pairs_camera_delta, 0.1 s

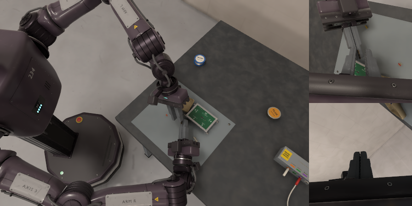R 110 75 776, 9 -92 38, -66 23 71, 0. L 81 51 745, 28 77 57, -75 -20 64, 16. Camera 859, -3 -44 -90

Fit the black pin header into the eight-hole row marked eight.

R: position x=-3 y=+0 z=+2 rotation rx=+2.8 ry=-13.8 rz=+6.5 grip=-1 | L: position x=+2 y=-1 z=-1 rotation rx=-9.4 ry=-9.5 rz=-7.8
